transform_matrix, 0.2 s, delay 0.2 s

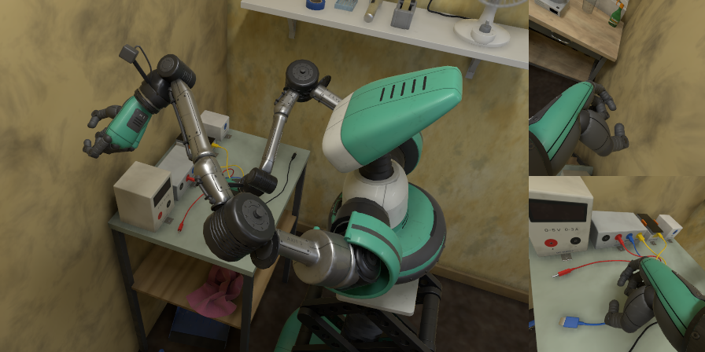R 461 -31 865, 21 21 -95, 71 -71 0, 15, tips 17 26 107, 18 68 108, 6 43 74, -10 40 66, -22 39 59. L 625 260 1294, 88 7 -46, 27 -88 39, 14, tips 17 -27 107, 17 -67 108, 6 -44 74, -10 -40 66, -22 -39 60. Base. Camera 69 861 1901, 21 -70 -68, -94 -34 6
right matrix: 0.674 0.708 0.212 0.461 0.677 -0.706 0.208 -0.031 0.297 0.003 -0.955 0.865; gripper: 0.015; thumb: 0.017 0.026 0.107; index: 0.018 0.068 0.108; middle: 0.006 0.043 0.074; ring: -0.010 0.040 0.066; little: -0.022 0.039 0.059
left matrix: 0.380 0.271 0.884 0.625 0.467 -0.882 0.070 0.260 0.799 0.386 -0.461 1.294; gripper: 0.014; thumb: 0.017 -0.027 0.107; index: 0.017 -0.067 0.108; middle: 0.006 -0.044 0.074; ring: -0.010 -0.040 0.066; little: -0.022 -0.039 0.060
base: 0.000 0.000 0.000

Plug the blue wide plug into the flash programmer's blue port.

right matrix: 0.495 0.855 0.156 0.446 0.815 -0.519 0.259 0.026 0.302 -0.001 -0.953 0.842; gripper: 0.014; little: -0.021 0.040 0.059
left thumb: 0.017 -0.027 0.106; little: -0.021 -0.039 0.059
